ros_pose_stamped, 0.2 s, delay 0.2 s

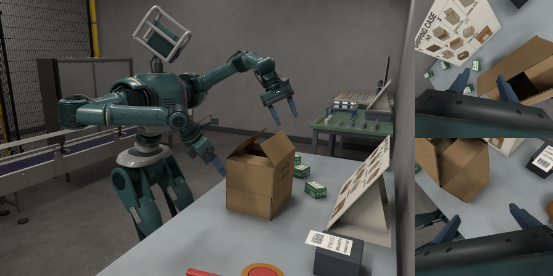R 458 -271 228, 33 47 -82, 82 -57 1, 110. L 600 34 347, 43 10 -90, -72 -57 -40, 60. Base. Camera 911 -1105 577, -48 84 -26, 87 50 0
right_pose: {position: {x: 0.4581, y: -0.2708, z: 0.2281}, orientation: {x: -0.846, y: -0.441, z: -0.267, w: 0.136}}
right_gripper: {position: 0.1100}
left_pose: {position: {x: 0.6001, y: 0.0337, z: 0.3466}, orientation: {x: -0.869, y: 0.440, z: -0.173, w: 0.144}}
left_gripper: {position: 0.0600}
base: {forward: 0.0000, left: 0.0000, turn_left: 0.000}

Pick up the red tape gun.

right_pose: {position: {x: 0.4582, y: -0.2705, z: 0.2283}, orientation: {x: -0.847, y: -0.440, z: -0.267, w: 0.137}}
left_pose: {position: {x: 0.6010, y: 0.0383, z: 0.3379}, orientation: {x: -0.730, y: 0.629, z: -0.107, w: 0.246}}
base: {forward: -0.0001, left: 0.0000, turn_left: 0.000}
